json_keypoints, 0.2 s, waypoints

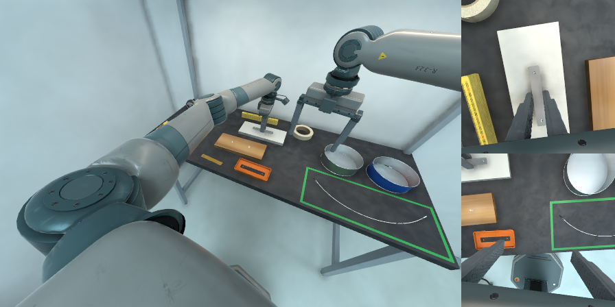R 598 77 1105, 0 0 -100, 0 -100 0, 128. L 796 342 897, 0 0 -100, -97 -23 0, 19. Camera 121 51 1453, 54 42 -73, 61 -79 0
{"right": {"points": [598.2, 77.1, 1224.8, 598.0, 150.9, 1104.6, 598.0, 2.9, 1104.9]}, "left": {"points": [795.5, 341.9, 1017.1, 777.1, 337.1, 897.1, 814.8, 346.2, 897.2]}}

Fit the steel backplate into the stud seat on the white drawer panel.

{"right": {"points": [597.8, 77.2, 1224.8, 597.8, 151.0, 1104.7, 597.8, 3.0, 1105.0]}, "left": {"points": [795.7, 341.8, 1010.5, 786.5, 339.1, 890.5, 805.9, 343.9, 890.6]}}
